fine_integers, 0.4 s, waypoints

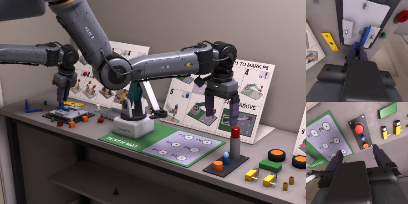R 538 -385 163, 0 0 -100, 0 -100 0, 94. L 376 383 72, -8 29 -96, -97 -23 1, 15. Base. Camera -558 -1399 732, 59 74 -33, 77 -63 -3
53772,-38532,16318,-31416,1,-1,9400,37619,38305,7242,-23020,18325,3582,1489,0,0,0

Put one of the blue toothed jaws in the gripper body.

53757,-38539,16316,-31416,1,2,9400,37522,38252,6276,-23014,18323,3577,0,5,24,4
